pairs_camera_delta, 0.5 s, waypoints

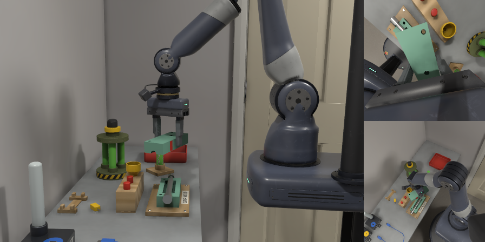R -39 55 1082, 0 98 18, -89 -8 45, 58. Base. Camera 402, 1 -99 -17

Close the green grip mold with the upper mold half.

position x=+6 y=+54 z=-55 rotation rx=-0.3 ry=-23.6 rz=-4.1 grip=-10 | base forward=+0 left=+0 turn_left=+0.0
